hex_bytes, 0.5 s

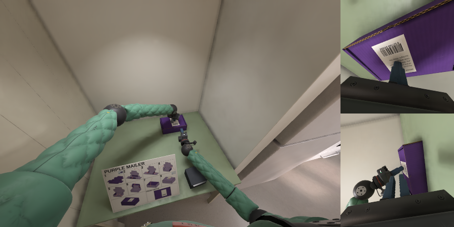R 100 780 645, -11 14 98, 3 99 -14, 12. L 43 820 818, 13 94 32, -93 0 38, 0. Base. Head -5 41. Camera 914, 0 67 75, 100 0 0

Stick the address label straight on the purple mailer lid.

80080680D800800800E3B9037166E3800800800FFF800800800800800
